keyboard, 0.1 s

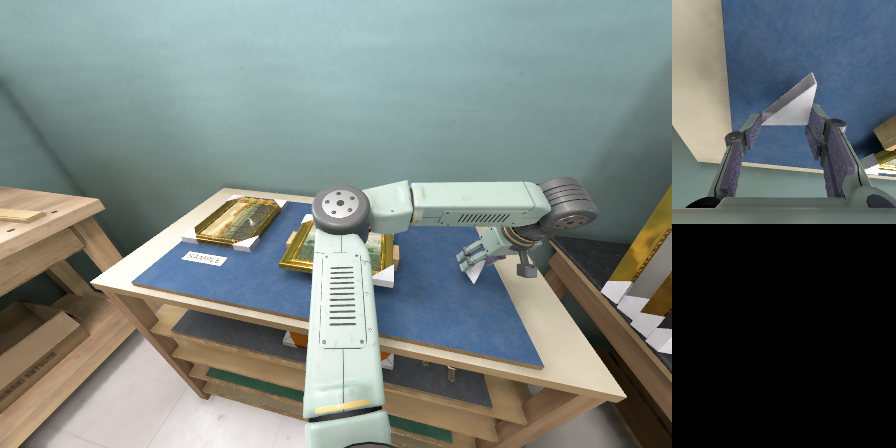R 365 412 423, -2 91 40, -100 0 -6, 57. Base. Camera 482, 0 57 82, 100 0 0

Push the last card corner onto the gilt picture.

> r1 x1
